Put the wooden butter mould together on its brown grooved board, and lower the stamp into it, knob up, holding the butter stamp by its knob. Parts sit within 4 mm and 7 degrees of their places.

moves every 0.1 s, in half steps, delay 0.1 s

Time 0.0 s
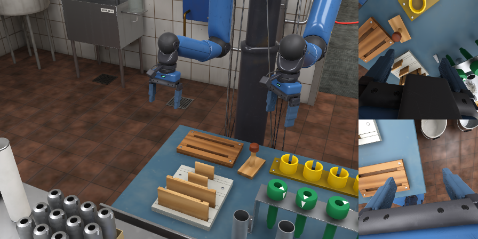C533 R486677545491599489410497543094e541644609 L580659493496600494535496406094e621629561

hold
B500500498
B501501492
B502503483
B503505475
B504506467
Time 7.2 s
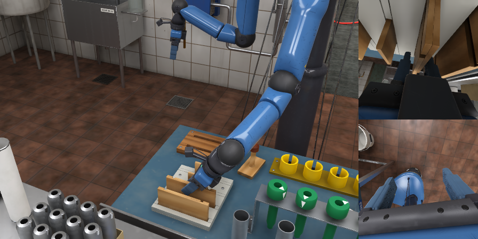C533 R494677665487599505509497600094e572644636 L507710466448582525457501410032e586639511

hold
hold
hold
L500494500
L500482500
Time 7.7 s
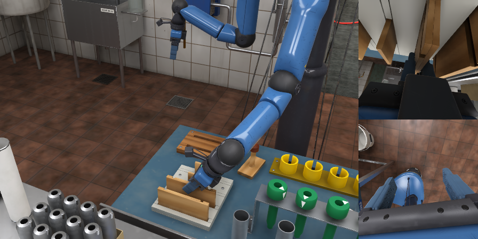C533 R494677665487599505509497600094e572644636 L507709466448582525457501410016e586639511

L500456500
L502434503
L505420511
L506420525
L515440552500502500500
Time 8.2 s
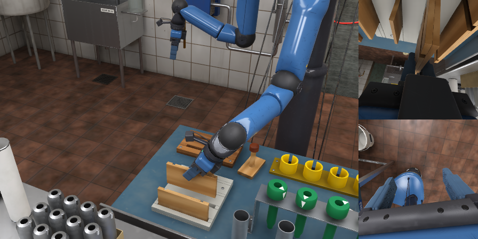C533 R494677665487599505509497600094e572644636 L508694468448582524458500409016e588640514

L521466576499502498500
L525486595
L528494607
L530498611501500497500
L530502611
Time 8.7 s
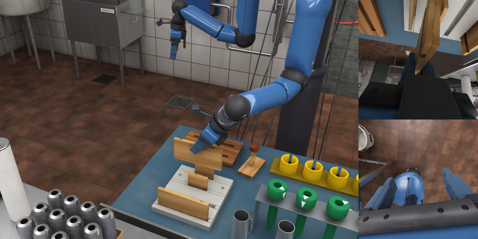C533 R494677665487599505509497600094e572644636 L514687492450583524457500410016e601644530

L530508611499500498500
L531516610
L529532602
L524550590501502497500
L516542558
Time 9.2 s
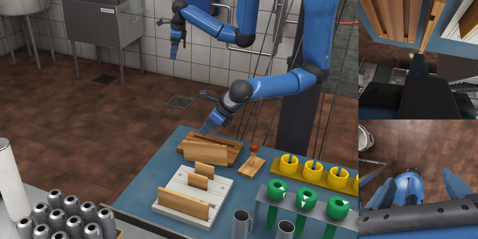C533 R494677665487599505509497600094e572644636 L522693522451584523457500410000e621642543

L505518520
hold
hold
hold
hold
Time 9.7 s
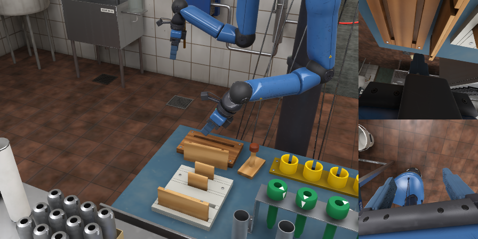C533 R494677665487599505509497600094e572644636 L523697526452585523457501410000e625641543

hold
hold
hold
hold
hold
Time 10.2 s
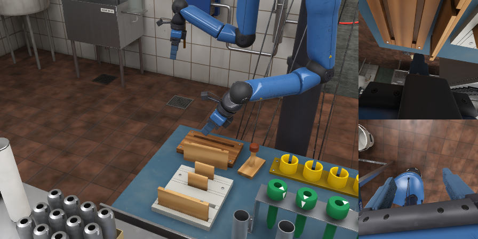C533 R494677665487599505509497600094e572644636 L523696527452585523457501410000e625641543

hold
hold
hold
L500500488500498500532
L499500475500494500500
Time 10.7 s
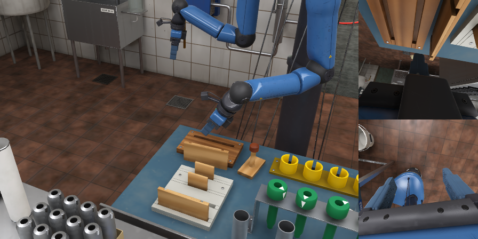C533 R494677665487599505509497600094e572644636 L523696526452585523457501410000e625641543

L496502458500492500500
L495506449498490501500
L497512464
L498516485500496500500
L500510496
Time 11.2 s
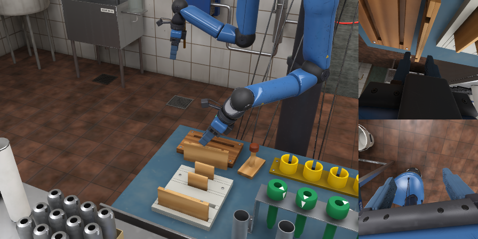C533 R494677665487599505509497600094e572644636 L523699516450585520463500407032e621642544

hold
L501500502
hold
hold
L500504500
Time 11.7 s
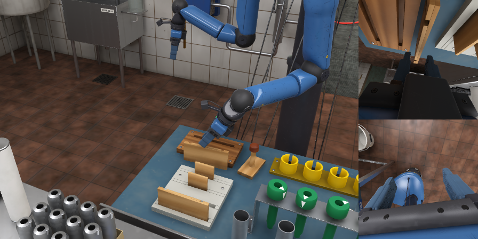C533 R494677665487599505509497600094e572644636 L523699516450585520464500407032e621642544

L500510500499502498500
L500522500
L500536500
L500542500
L500538500
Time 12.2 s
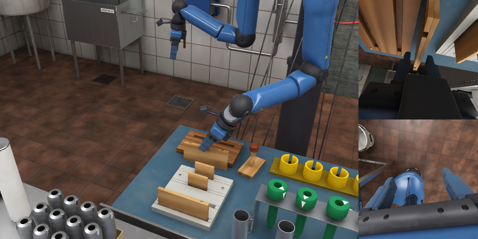C533 R494677665487599505509497600094e572644636 L523706516451585520463500407032e620642543

L500526500
L500514500
hold
hold
L500500500500500500468
hold
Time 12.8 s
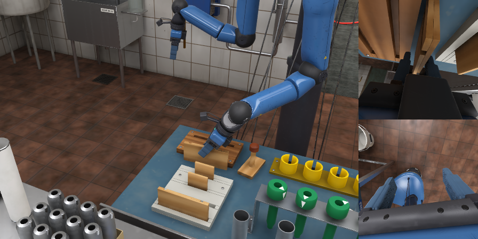C533 R494677665487599505509497600094e572644636 L522711516451585520463500407032e619642542

hold
hold
hold
hold
L502498499
L500492500
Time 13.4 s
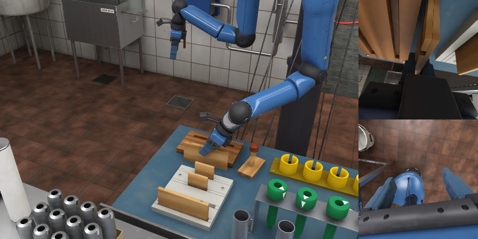C533 R494677665487599505509497600094e572644636 L522711516451585520463500407016e619642542

L500482500
L500464500
L501450502
L502454511500502500500
L504466521499504498500
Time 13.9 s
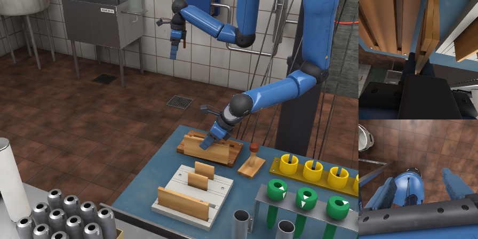C533 R494677665487599505509497600094e572644636 L523703517451585519463500407016e621642543

L506482541498506497500
L507496554499506494500
L507506550500506496500
L507510538498506497500
L504514521
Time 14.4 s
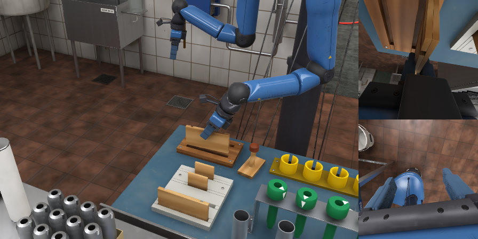C533 R494677665487599505509497600094e572644636 L524700528456587521458500409016e625641542

L501512506
L500506500
hold
hold
L500502500502500499500
L500506500
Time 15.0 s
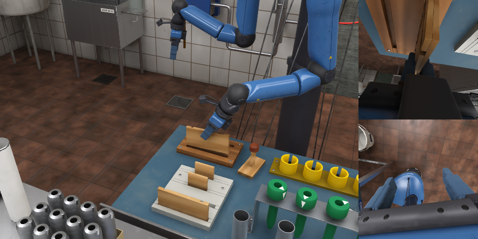C533 R494677665487599505509497600094e572644636 L524703530456588521457500410016e626641541

L500508500502502499500
L500508500
L498510501
L497510502
L497508502501500502500
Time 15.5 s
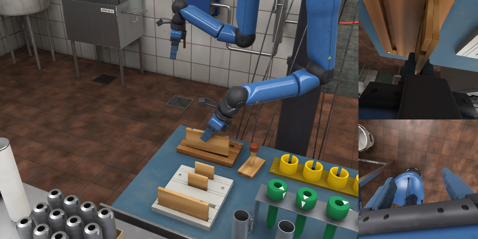C533 R494677665487599505509497600094e572644636 L524705530457588522456501410016e625641541

L500506500502500503500
L502508499502500503500
L502510499501500506500
L503508498
L504506500502498503500
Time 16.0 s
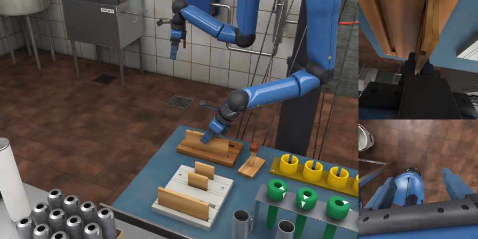C533 R494677665487599505509497600094e572644636 L524708530454586523456501410016e625641541

L504504500
hold
hold
L500500500500500500516
hold
hold
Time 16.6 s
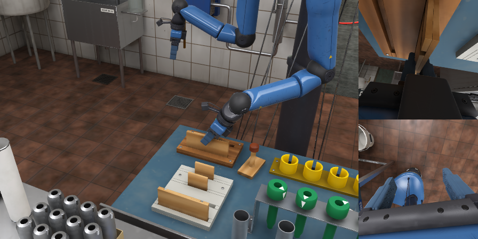C533 R494677665487599505509497600094e572644636 L525709530453585523457501410016e626641542

hold
L500500500
hold
L500498500
L500490500
L500478500
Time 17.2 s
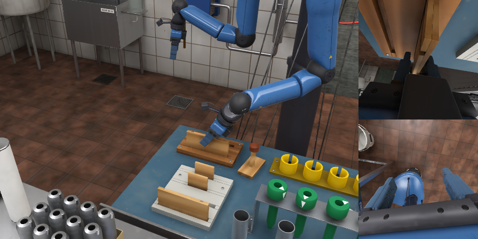C533 R494677665487599505509497600094e572644636 L525708530453585524457501410032e626641542

L500454496
L498438489499502498500
L492448467496500493500
L483468440495500489500
L473488413492500484500
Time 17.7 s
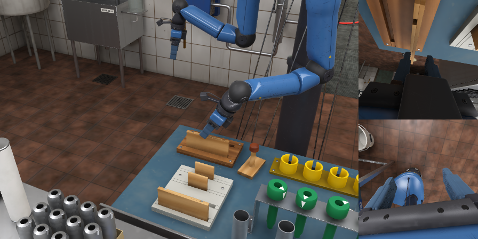C533 R494677665487599504509497600094e572644636 L524696525456587522457501410032e625641542

L468500393490500480500
L466502383489500478500
L467502380489500478500
L468502381488500477500
L468502381488500477500
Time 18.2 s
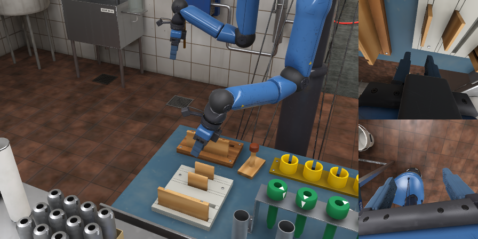C533 R494677665487599505509497600094e572644636 L514696491475596513457501410032e595643528

L468500381488500477500
L468500381488500479500
L469500388488500479500
L473500397489500481500
L478504422492500486500
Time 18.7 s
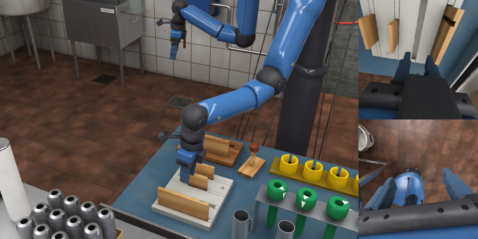C533 R494677665487599505509497600094e572644636 L506696462494600504457501410032e575635511

L485508448494500490500
L494512475
L499514494
L500510500
hold
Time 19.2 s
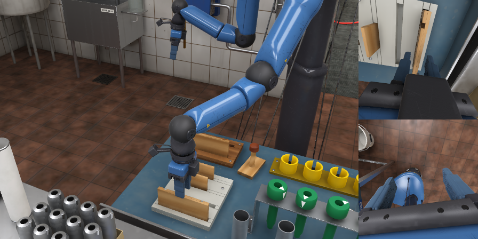C533 R494677665487599505509497600094e572644636 L503699452500600501457501410032e564627501

hold
L500504500
L500510500
L501522502498498501500
L500534500
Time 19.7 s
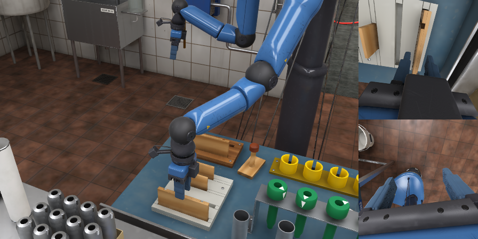C533 R494677665487599505509497600094e572644636 L503701452500600501457500410032e564627501

L501540502
L500536500
L500526500
L500514500500500500468
hold
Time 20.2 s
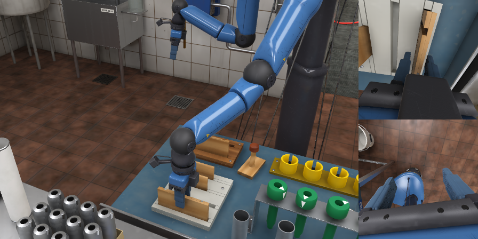C533 R494677665487599505509497600094e572644636 L503710452500600500458500409032e562625500

hold
hold
L500500500
hold
L500498500
L500492500
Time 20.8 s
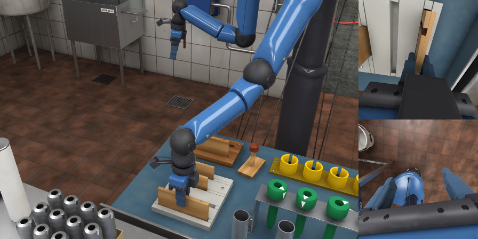C533 R494677665487599505509497600094e572644636 L503711452500600500458500409016e562625499

L500480500
L500454500
L501428502500502500500
L503414510500508500500
L507412519500516500500
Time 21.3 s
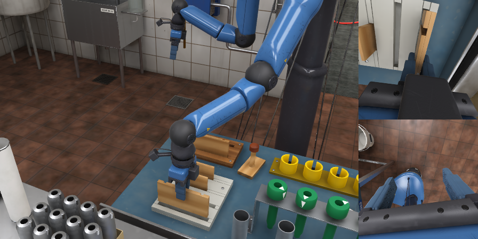C533 R494677665487599505509497600094e572644636 L503698452499600500456500410016e566628503

L514432534500532500500
L516456546502546499500
L519480559502556499500
L521494565500562500500
L523500565500564500500
